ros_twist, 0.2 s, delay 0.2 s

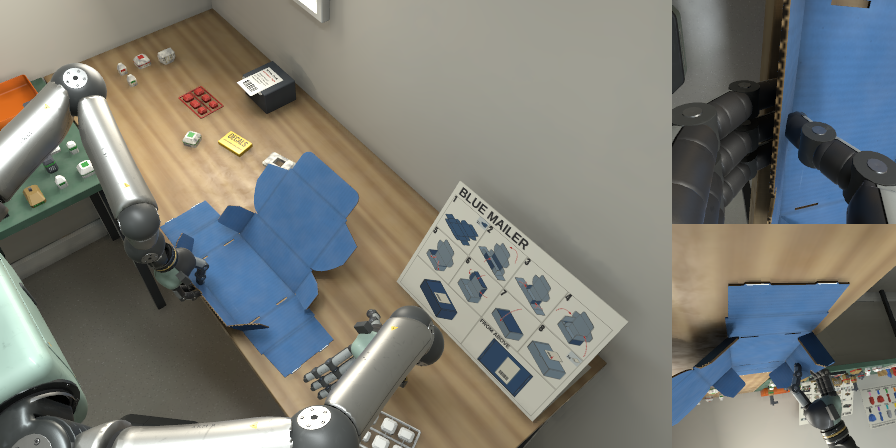R 560 -231 93, -28 61 -74, -95 -30 11, 126, tips 0 -102 125, 23 102 129, 0 102 129, -23 102 129. L 417 122 42, 29 1 -96, 96 4 29, 0, tips 0 8 144, 23 -6 147, 0 -6 146, -23 -6 146. Base. Camera 235 -623 1200, 37 47 -80, 78 -62 0

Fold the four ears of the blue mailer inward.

right_twist: {linear: {x: 0.000, y: 0.000, z: 0.000}, angular: {x: 0.00, y: 0.00, z: 0.00}}
right_gripper: {position: 0.126}
right_thumb: {thumb_x: 0.000, thumb_y: 0.000, thumb_z: 0.000}
right_index: {index_x: 0.000, index_y: 0.000, index_z: 0.000}
right_middle: {middle_x: 0.000, middle_y: 0.000, middle_z: 0.000}
right_ring: {ring_x: 0.000, ring_y: 0.000, ring_z: 0.000}
left_twist: {linear: {x: -0.022, y: -0.020, z: -0.001}, angular: {x: 0.01, y: 0.01, z: 0.26}}
left_gripper: {position: 0.000}
left_thumb: {thumb_x: 0.000, thumb_y: 0.000, thumb_z: 0.000}
left_index: {index_x: 0.000, index_y: 0.000, index_z: 0.000}
left_middle: {middle_x: 0.000, middle_y: 0.000, middle_z: 0.000}
left_ring: {ring_x: 0.000, ring_y: 0.000, ring_z: 0.000}
cmd_vel: {linear: {x: 0.000, y: 0.000}, angular: {z: 0.00}}
